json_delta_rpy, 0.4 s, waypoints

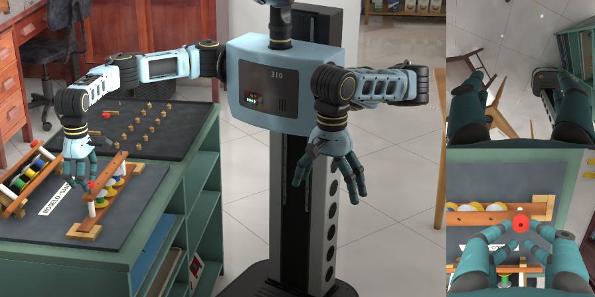R 604 -252 129, 0 0 -100, 92 40 0, 22, tips 19 -19 131, 19 19 131, -19 12 129, -19 -12 129. L 519 403 276, 0 0 -100, 0 -100 0, 112, tips 19 66 131, 19 -66 131, -19 -66 131, -19 66 131. Base. Camera 1622 954 947, -73 -54 -43, -59 81 -2

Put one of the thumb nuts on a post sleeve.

{"right": {"position": {"x": 0.3, "y": -2.1, "z": -0.5}, "grip": 0.06, "thumb": {"thumb_x": 0.0, "thumb_y": 6.0, "thumb_z": -2.5}, "index": {"index_x": 0.0, "index_y": -10.2, "index_z": -3.1}, "middle": {"middle_x": 0.0, "middle_y": -2.3, "middle_z": -1.0}, "ring": {"ring_x": 0.0, "ring_y": 2.2, "ring_z": -1.0}}, "left": {"position": {"x": 0.1, "y": 0.1, "z": 0.0}, "rotation": {"roll": 0.0, "pitch": -0.1, "yaw": 0.0}}, "base": {"forward": -0.6, "left": -0.2, "turn_left": 0.0}}
